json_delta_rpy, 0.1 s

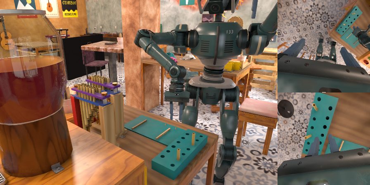R 551 -169 178, 30 3 -95, 12 -99 0, 28. L 492 162 612, 0 0 -100, 0 -100 0, 110. Base. Camera 1423 -69 615, -90 -28 -34, -29 96 -2

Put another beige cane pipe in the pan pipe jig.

{"right": {"position": {"x": -0.1, "y": 21.1, "z": -10.7}, "rotation": {"roll": 0.4, "pitch": -0.1, "yaw": 2.1}}}
